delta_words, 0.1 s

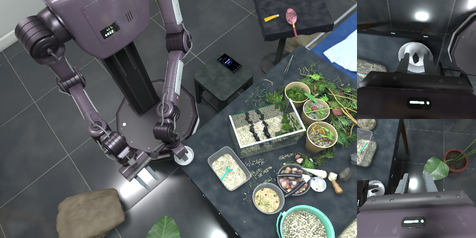R -267 1007 246, 46 74 -49, -67 -7 -74, 36. L -168 1129 387, 17 98 -12, -59 20 78, 34. Camera 1155, -15 89 44, 99 16 0

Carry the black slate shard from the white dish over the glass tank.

R right 0 L right 0 close 34
